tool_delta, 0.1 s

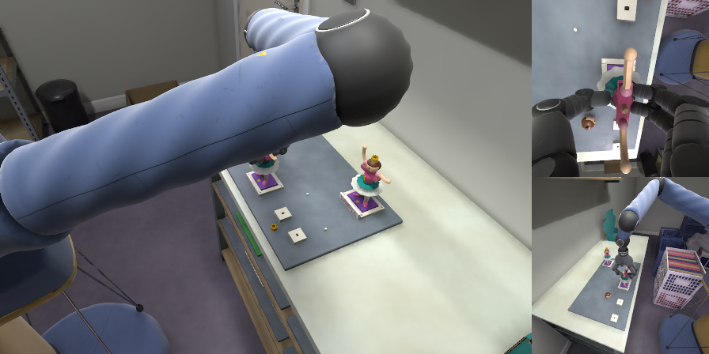R 4 656 765, -8 100 -3, -91 -8 -41, 27, tips 0 -25 156, 15 25 159, -15 24 159. Camera 764, 1 69 72, 100 -1 0

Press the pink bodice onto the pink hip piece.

R500500500500500500504t500498501i500502500m500502500
